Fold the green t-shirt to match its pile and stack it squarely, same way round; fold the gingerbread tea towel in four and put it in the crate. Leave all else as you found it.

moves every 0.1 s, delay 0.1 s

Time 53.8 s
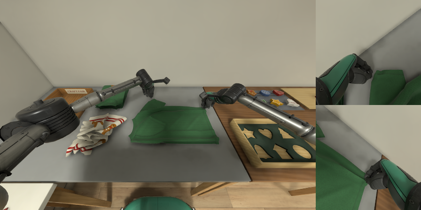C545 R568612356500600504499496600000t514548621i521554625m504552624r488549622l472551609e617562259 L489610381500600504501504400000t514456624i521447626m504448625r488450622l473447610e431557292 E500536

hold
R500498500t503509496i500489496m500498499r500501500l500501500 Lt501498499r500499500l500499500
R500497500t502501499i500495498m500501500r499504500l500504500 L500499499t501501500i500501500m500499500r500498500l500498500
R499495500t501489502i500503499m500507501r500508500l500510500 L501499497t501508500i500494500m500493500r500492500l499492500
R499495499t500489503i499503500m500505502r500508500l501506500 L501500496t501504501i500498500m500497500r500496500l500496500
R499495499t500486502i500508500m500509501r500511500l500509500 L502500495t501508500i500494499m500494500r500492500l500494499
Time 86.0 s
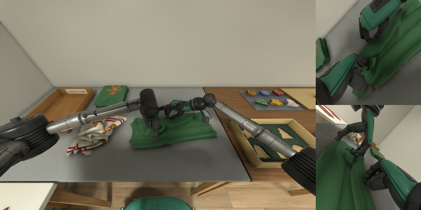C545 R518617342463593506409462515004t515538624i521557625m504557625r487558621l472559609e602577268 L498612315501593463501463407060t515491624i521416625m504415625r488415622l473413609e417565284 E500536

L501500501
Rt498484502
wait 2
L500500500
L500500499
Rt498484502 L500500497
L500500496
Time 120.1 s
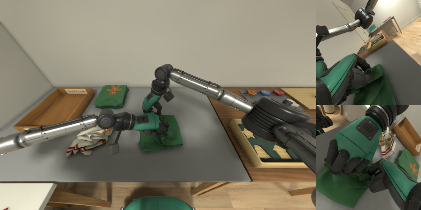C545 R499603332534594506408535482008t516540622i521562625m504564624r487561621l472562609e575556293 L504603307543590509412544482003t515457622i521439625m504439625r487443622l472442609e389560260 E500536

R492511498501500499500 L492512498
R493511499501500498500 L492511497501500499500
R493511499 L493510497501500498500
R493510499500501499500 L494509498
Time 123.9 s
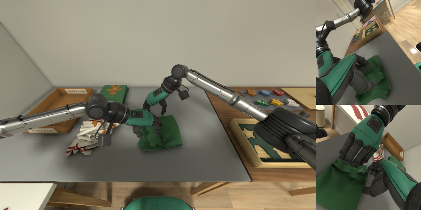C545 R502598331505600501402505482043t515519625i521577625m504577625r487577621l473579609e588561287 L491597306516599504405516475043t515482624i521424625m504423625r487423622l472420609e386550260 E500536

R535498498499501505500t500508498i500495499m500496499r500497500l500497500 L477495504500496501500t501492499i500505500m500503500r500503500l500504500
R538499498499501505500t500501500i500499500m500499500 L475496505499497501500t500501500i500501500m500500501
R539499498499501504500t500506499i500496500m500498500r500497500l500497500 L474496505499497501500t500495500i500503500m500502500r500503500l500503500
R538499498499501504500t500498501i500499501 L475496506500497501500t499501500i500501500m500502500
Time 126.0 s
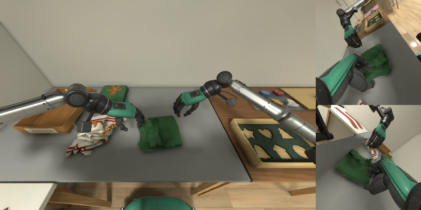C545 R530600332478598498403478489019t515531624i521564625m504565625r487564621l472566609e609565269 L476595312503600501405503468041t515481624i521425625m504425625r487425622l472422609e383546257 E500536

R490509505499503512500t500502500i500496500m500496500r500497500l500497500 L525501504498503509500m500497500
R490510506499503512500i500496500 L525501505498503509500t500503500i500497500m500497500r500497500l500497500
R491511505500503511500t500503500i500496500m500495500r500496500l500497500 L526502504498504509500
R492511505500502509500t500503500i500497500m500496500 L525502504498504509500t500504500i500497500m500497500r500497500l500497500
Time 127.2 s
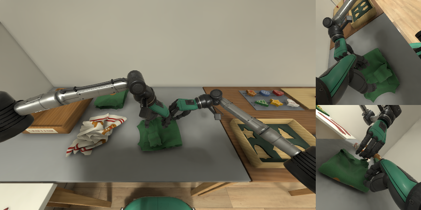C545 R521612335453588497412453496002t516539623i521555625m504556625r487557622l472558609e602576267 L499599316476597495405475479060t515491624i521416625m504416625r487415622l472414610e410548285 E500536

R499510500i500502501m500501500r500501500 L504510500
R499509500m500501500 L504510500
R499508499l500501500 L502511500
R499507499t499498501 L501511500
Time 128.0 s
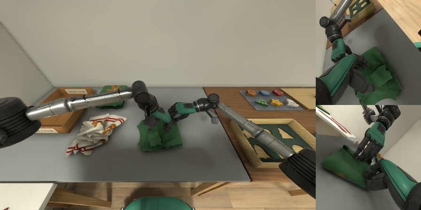C545 R520617335453588498412453496001t515541623i521557626m504557625r487557622l473559609e601578267 L501608316476597495405476479060t515491624i521416625m504416625r487415622l472414610e411552285 E500536

R499504500500500500500t500493502 L500509500
Rt500492502 L500507500
Rt500491502 L500505500
Rt500490503
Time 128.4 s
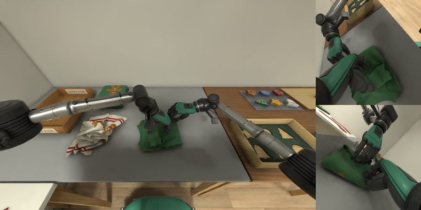C545 R520617335453588498412453496002t515541623i521557626m504557625r487557622l473559609e600578267 L501611316476597495405476479060t515491624i521416625m504416625r487415622l472414610e411553285 E500536

hold
Rt500489503
hold
Rt500488502
L499500501
Rt499487503 L498500500
L496500500
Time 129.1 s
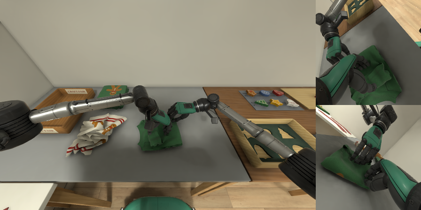C545 R520617335453588498412453496003t515539623i521557626m504557625r487557622l473559609e600578267 L501611316476597495405476479060t515491624i521416625m504416625r487415622l472414610e411554285 E500536

Rt499487503 L494500499
L492500499
Rt500486503 L491500499
L490500499
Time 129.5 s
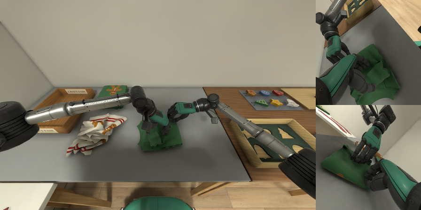C545 R520617335453588498412453496003t515539624i521557626m504557625r487557622l473559609e601578267 L498612315476597495405476479060t515491624i521416625m504416625r487415622l472414610e408553283 E500536

L489500499
Rt499486503 L488499498
Rt499485503 L488499498
L489500498
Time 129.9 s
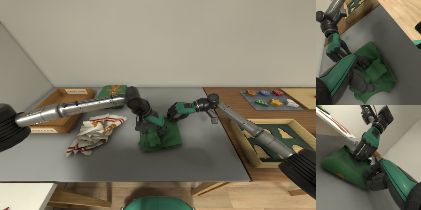C545 R520617336453588498412453496004t515538624i521557626m504557625r487557622l473559609e601578267 L493611314476597495405476479060t515491624i521416625m504416625r487415622l472414610e404553280 E500536

L489501499e491495495
L489500499
Rt500485502 L490500499
L492500499
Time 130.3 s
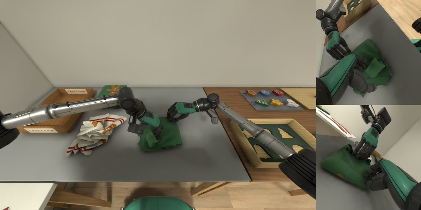C545 R520616335453588498412453496004t515538624i521557626m504557625r487557622l473559609e601578267 L489611313476597495405476479060t515491624i521416625m504416625r487415622l472414610e401551278 E500536

Rt499484502 L493500500
L495500500
hold
Rt500497501i500497499r500495500l500496500 L499500500
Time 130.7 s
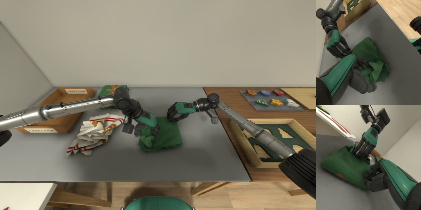C545 R520616335453588498412453496005t515537624i521557626m504557625r487557622l473559609e601578267 L486611313476597495405476479060t515491624i521416625m504416625r487415622l472414610e399551276 E500536

Rt501506498i500495498m500498499r500494500l500494500
Rt501511496i499492497m500497499
Rt501509497
hold
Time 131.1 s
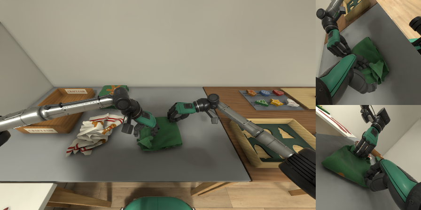C545 R520617335453588498412453496000t515544621i521553624m504555624r487552622l472554609e600578267 L486611312476597495405476479060t515491624i521416625m504416625r487415622l472414610e399551276 E500536

hold
Rt501503499
Rt501502500i500496499r500499500
Rt501500500i500497499
Rt501499501i500498500l500499500
Rt501497502m500500501 L500501500
Rt500496502i500499500m500501501 L501503500
Rm500500501r500499500l500499500 L502505499
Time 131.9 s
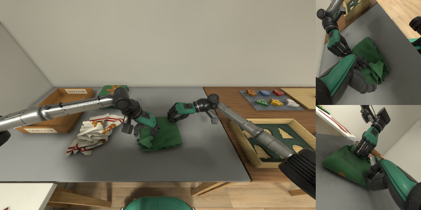C545 R520617335453588498412453496000t515544622i521554625m504555625r487551622l472553609e600578267 L486611312476597495405476479060t515491624i521416625m504416625r487415622l472414610e399551276 E500536

Rt500496501r500498500 L502505499
Rl500499500 L501504499
Rt500495502 L500502498
L498501498
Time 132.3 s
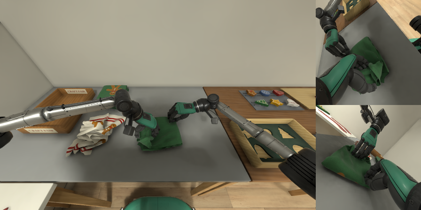C545 R520617335453588498412453496000t515543622i521554625m504554625r487549622l472552609e600578267 L487613312476597495405476479060t515491624i521416625m504416625r487415622l472414610e399552276 E500536

L495501498
L492501498
Rl500499500 L490500497
L489500497
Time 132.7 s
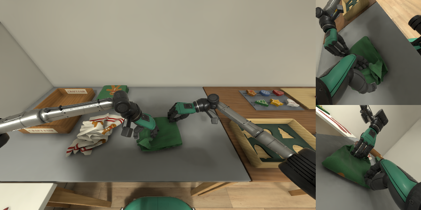C545 R520617335453588498412453496000t515543623i521554625m504554625r487549622l472551609e600578267 L484613311476597495405476479060t515491624i521415625m504416625r487415622l472414610e397552274 E500536

L488501497i500501501
L488501497
L487501497
L487500497
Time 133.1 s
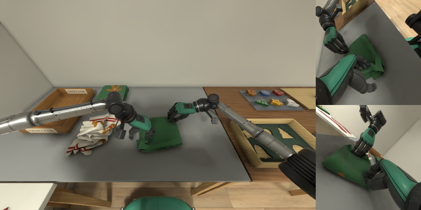C545 R520617335453588498412453496000t515543623i521554625m504554625r487549622l472550609e600578267 L480614309476597495405476479060t515491624i521416626m504416625r487415622l472414610e393551270 E500536

L487500497i500500499
L486500498
L487500498
L488500498
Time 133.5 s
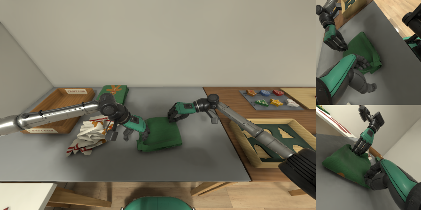C545 R520617335453588498412453496000t515543623i521554625m504554625r487549622l472550609e600578267 L474614308476597495405476479060t515491624i521416625m504416625r487415622l472414610e390550266 E500536

L489500498
L490500498
L491500498
L493500499
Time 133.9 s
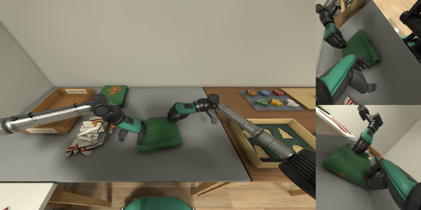C545 R520617335453588498412453496000t515543623i521554625m504554625r487549622l472550609e600578267 L469614307476597495405476479060t515491624i521416625m504416625r487415622l472414610e387549263 E500536

L496500500
L498500500
hold
hold
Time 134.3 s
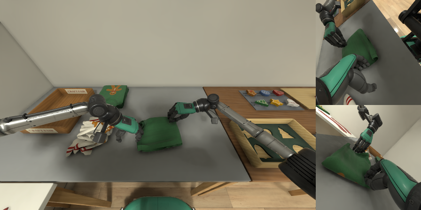C545 R520617335453588498412453496000t515543623i521554625m504554625r487549622l472550609e600578267 L468614307476597495405476479060t515491624i521416625m504416625r487415622l472414610e386549262 E500536

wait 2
L499496500
L498491501
L497485501
L496482501
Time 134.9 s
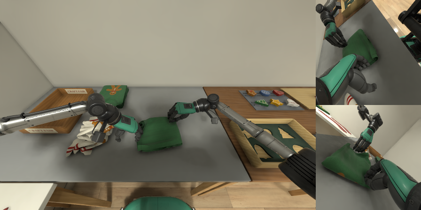C545 R520617335453588498412453496000t515543623i521554625m504554625r487549622l472550609e600578267 L467611307476597495405476479060t515491624i521416625m504416625r487415622l472414610e386548261 E500536

L496482502
L497485504
L502491506e502494505
L507495510
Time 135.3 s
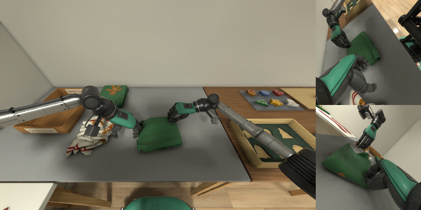C545 R520617335453588498412453496000t515543623i521554625m504554625r487549622l472550609e600578267 L466604308476597495405476479060t515491624i521416625m504416625r487415622l472414610e385546261 E500536

L514497516
L519498520
L523498523
L525498524
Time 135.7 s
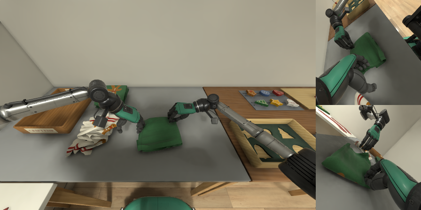C545 R520617335453588498412453496000t515543623i521554625m504554625r487549622l472550609e600578267 L472603315476597494405475479060t515491624i521416625m504416625r487415622l472414610e392547270 E500536

L524498524
L522498522
L518499518
L513500514
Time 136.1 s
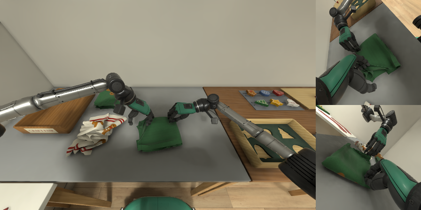C545 R520617335453588498412453496000t515543623i521554625m504554625r487549622l472550609e600578267 L481603324476597494405475479060t515491624i521416625m504416625r487415622l472414610e401548279 E500536

L507504509
L504509505
L502515503
L502518503
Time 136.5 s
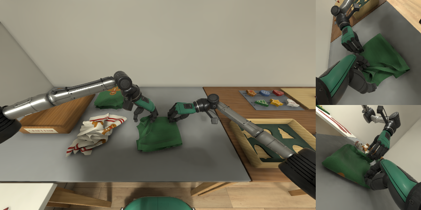C545 R520617335453588498412453496000t515543623i521554625m504554625r487549622l472550609e600578267 L484605328476597494405475479060t515491624i521416625m504416625r487415622l472414610e404550281 E500536

L501517502
L501513501e501502500
L499507501
L497503501
